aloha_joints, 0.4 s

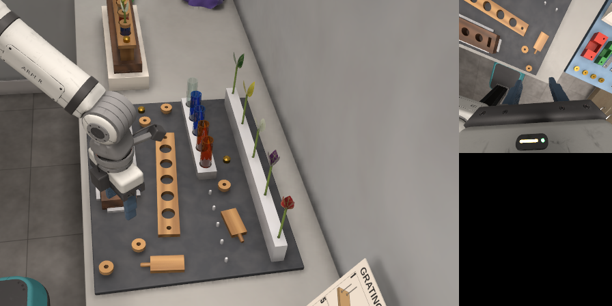R joints 31 20 102 3 57 -62, 503 -253 271, 5 3 -100, 48 -88 0, 55. Torso joints 562. Base. Camera 480 -999 1154, 21 68 -70, 98 -20 9
[0.542, 0.342, 1.783, 0.061, 0.992, -1.079, 0.50, 0.562, 0.000, 0.000, 0.000]

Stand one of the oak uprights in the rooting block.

[0.456, 0.506, 1.665, 0.108, 0.946, -1.320, 0.50, 0.562, 0.000, 0.000, 0.000]
